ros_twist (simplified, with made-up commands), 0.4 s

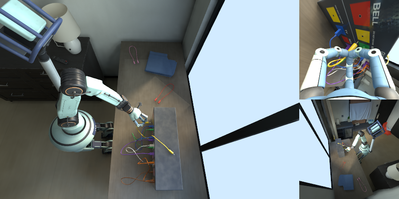R 447 -95 165, 55 -47 -69, 16 -75 64, 1, tips 0 -10 133, 5 2 131, -7 6 134. Base. Camera 369 -411 1208, 13 43 -89, 98 -20 5

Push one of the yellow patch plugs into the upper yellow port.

twist: {linear: {x: 0.000, y: 0.000, z: 0.000}, angular: {x: 0.00, y: 0.00, z: 0.00}}
gripper: {position: 0.000}
thumb: {thumb_x: 0.000, thumb_y: 0.000, thumb_z: 0.000}
index: {index_x: 0.000, index_y: 0.000, index_z: 0.000}
middle: {middle_x: 0.000, middle_y: 0.000, middle_z: 0.000}
cmd_vel: {linear: {x: 0.000, y: 0.000}, angular: {z: 0.000}}
